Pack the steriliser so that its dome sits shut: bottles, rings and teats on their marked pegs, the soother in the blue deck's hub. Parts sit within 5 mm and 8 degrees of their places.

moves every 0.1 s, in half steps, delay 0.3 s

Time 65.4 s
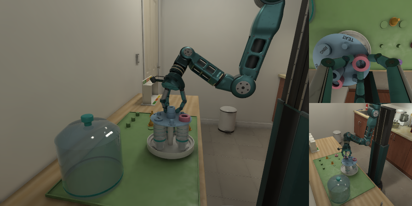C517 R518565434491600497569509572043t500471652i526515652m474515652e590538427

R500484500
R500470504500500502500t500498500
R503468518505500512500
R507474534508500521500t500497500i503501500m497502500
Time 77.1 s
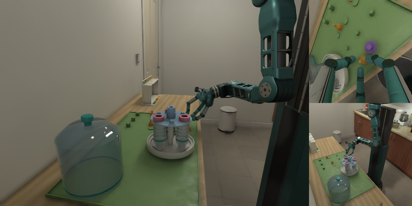C517 R549585465443582504582557495029t500477652i520511653m480511653e607535398

R492528495t500505500i495497500m505497500
R498518498t500505500i495497500m505497500
Rt500505500i495497500m505497500
Rt500505500i495497499m505497499
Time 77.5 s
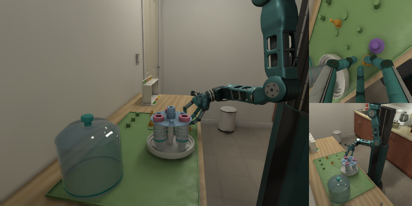C517 R544591462446584504584554494020t500482652i516509653m484509653e611535399

R500500500t500505500i499500499m501500499
Rt500505500
Rt500505500
Rt500505500
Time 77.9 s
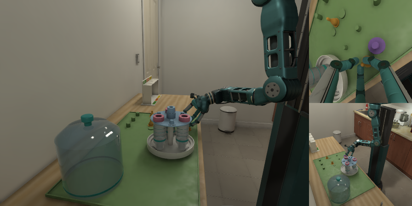C517 R543593462446584504584554494011t500488652i512507654m488507654e611535399

R500496502t500502498i494497497m506497497
R500482500500498498500t500504496i490494495m510494495
R498464500502496498500t500505495i487493493m513493493
R498440496506492496500t500505497i489493494
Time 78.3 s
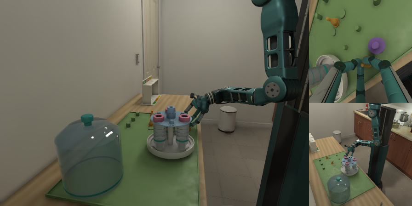C517 R543593462446584504584554494007t500494653i513507653m487507653e611535399

R497418492509486493500
R493406485511480491500
R488402475511474489500
R483408465511470491500
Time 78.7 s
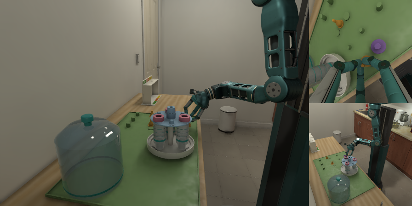C517 R543586462448585504585553498004t500495650i511507652m489507652e612535398

R478416458511468493500t500503498
R476430452510466495500i489493494
R473442446506466496500
R471452444504464498500
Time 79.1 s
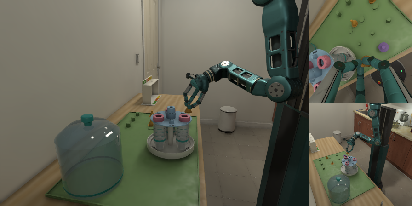C517 R541565456453588503587545518004t500495650i511507652m489507652e614535401

R471458442502464498500t500503499
R471466440500464498500i489493494
R469472438498464498500i489493494
R467476437496464498500i489493494m511493494
